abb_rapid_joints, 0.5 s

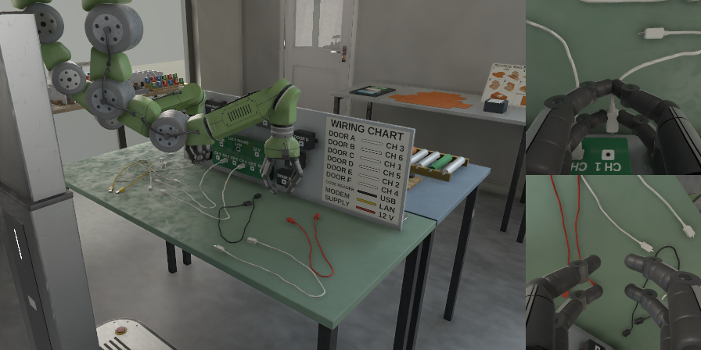R joints 49 -11 57 68 62 -150 -123, 350 -506 187, 0 0 -100, -72 69 0, 24, tips 18 -20 147, 18 20 146, -18 20 146, -18 -20 147. L joints -20 16 13 74 45 -128 -25, 520 42 93, 1 0 -100, 1 100 0, 0, tips 19 3 146, 18 -6 146, -18 -12 145, -18 11 145. Torso joints 821. Base. Camera -519 -1181 665, 71 60 -37, 65 -76 0
T_ROB_R: MoveAbsJ [49.0,-10.9,56.7,67.8,62.4,-150.3,-122.9], vmax, fine, tool0;
T_ROB_R: g_MoveTo 23.7;
T_ROB_R: Set_thumb [18.3,-20.0,146.6];
T_ROB_R: Set_index [18.4,19.6,146.4];
T_ROB_R: Set_middle [-18.4,20.1,146.5];
T_ROB_R: Set_ring [-18.4,-20.2,146.6];
T_ROB_L: MoveAbsJ [-19.5,15.6,13.2,73.6,45.2,-127.6,-25.4], vmax, fine, tool0;
T_ROB_L: g_MoveTo 0.0;
T_ROB_L: Set_thumb [18.7,2.5,146.4];
T_ROB_L: Set_index [18.4,-6.1,146.5];
T_ROB_L: Set_middle [-18.4,-12.2,145.1];
T_ROB_L: Set_ring [-18.4,10.9,145.3];
Set_torso [820.5];
Set_base [0.0,0.0,0.0];

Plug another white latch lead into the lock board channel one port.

T_ROB_R: MoveAbsJ [49.1,-11.1,56.8,67.9,62.5,-150.4,-122.9], vmax, fine, tool0;
T_ROB_R: g_MoveTo 24.0;
T_ROB_R: Set_index [18.4,20.2,146.0];
T_ROB_R: Set_middle [-18.4,20.3,146.4];
T_ROB_R: Set_ring [-18.4,-20.3,146.5];
T_ROB_L: MoveAbsJ [-18.6,24.9,7.7,63.8,38.9,-116.6,-32.5], vmax, fine, tool0;
T_ROB_L: Set_thumb [18.6,-30.4,121.6];
T_ROB_L: Set_index [18.4,40.1,107.6];
T_ROB_L: Set_middle [-18.4,31.5,113.7];
T_ROB_L: Set_ring [-18.4,-32.2,112.8];
